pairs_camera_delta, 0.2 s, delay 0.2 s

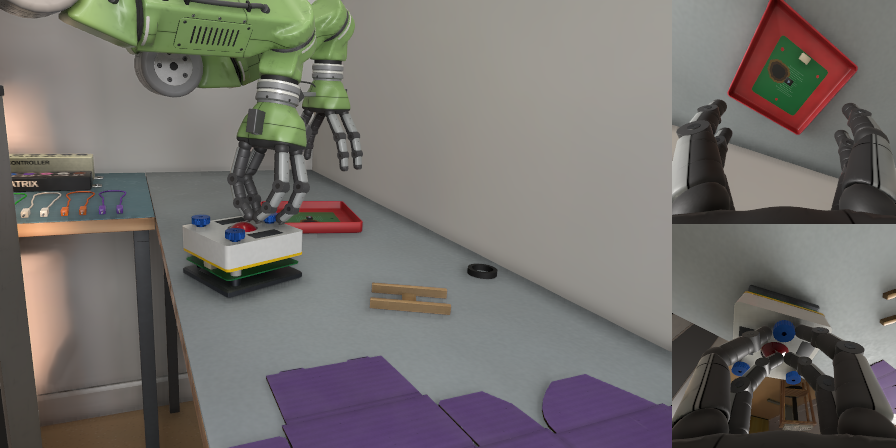R -103 -17 735, -14 99 7, 88 16 -44, 25, tips 18 -21 146, 18 20 147, -18 7 147, -18 -8 147. L -23 -129 1034, -4 97 26, -70 -21 68, 126, tips 18 73 147, 18 -73 147, -18 -73 147, -18 73 147. Base. Camera 270, 4 -96 -26

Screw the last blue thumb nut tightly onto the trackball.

R: position x=+1 y=+0 z=-1 rotation rx=+0.2 ry=-3.5 rz=-0.9 grip=-19 thumb thumb_x=+0 thumb_y=+11 thumb_z=-4 index index_x=+0 index_y=-16 index_z=-6 middle middle_x=+0 middle_y=-15 middle_z=-8 ring ring_x=+0 ring_y=+15 ring_z=-8 | L: position x=+0 y=+0 z=+0 thumb thumb_x=+0 thumb_y=+0 thumb_z=+0 index index_x=+0 index_y=+0 index_z=+0 middle middle_x=+0 middle_y=+0 middle_z=+0 ring ring_x=+0 ring_y=+0 ring_z=+0 | base forward=+0 left=+0 turn_left=+0.0
